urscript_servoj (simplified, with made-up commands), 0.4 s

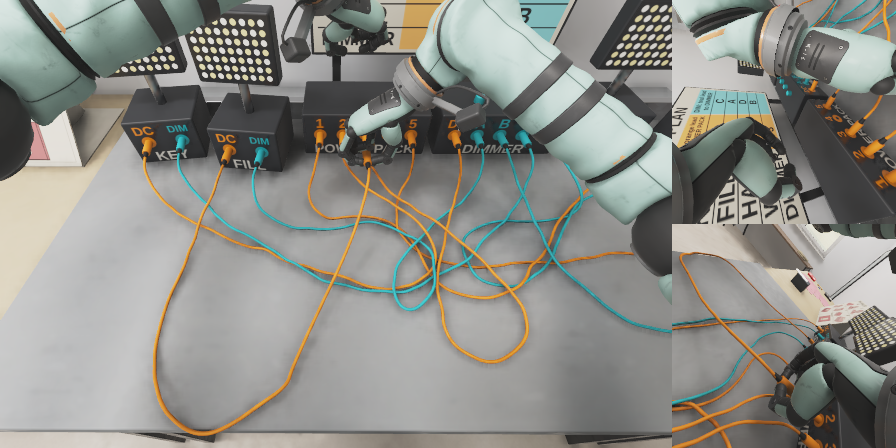R joints 88 41 -42 79 125 -97 -7, 603 -47 880, 0 0 -100, 2 100 0, 0, tips 15 30 89, 16 48 91, 5 37 53. L joints 113 36 -66 65 97 -65 -12, 725 -25 984, 55 14 -82, -24 97 0, 8, tips 14 -25 90, 15 -54 91, 5 -36 62. Torso joints 112. Base. Head 0 34. Camera 248 -2 1202, 61 0 -79, 0 -100 0
right: servoj([1.5307, 0.7125, -0.7298, 1.3772, 2.1794, -1.7004, -0.1283])
right: rq_move(255)
right: set_thumb([0.015, 0.030, 0.089])
right: set_index([0.016, 0.048, 0.091])
right: set_middle([0.005, 0.037, 0.053])
left: servoj([1.9785, 0.6217, -1.1578, 1.1391, 1.6897, -1.1331, -0.2022])
left: rq_move(230)
left: set_thumb([0.014, -0.025, 0.090])
left: set_index([0.015, -0.054, 0.091])
left: set_middle([0.005, -0.036, 0.062])
set_torso([0.112])
set_base([0.000, 0.000, 0.0000])
set_head([-0.0019, 0.5922])

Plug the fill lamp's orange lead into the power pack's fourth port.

right: servoj([1.5313, 0.7155, -0.7310, 1.3903, 2.1774, -1.6983, -0.1191])
right: set_thumb([0.018, 0.049, 0.078])
right: set_index([0.020, 0.029, 0.077])
left: servoj([1.9787, 0.6324, -1.1586, 1.1589, 1.6866, -1.1341, -0.1900])
left: set_index([0.015, -0.054, 0.092])
left: set_middle([0.005, -0.036, 0.063])
set_base([0.056, -0.033, -0.0018])
set_head([-0.0047, 0.5895])
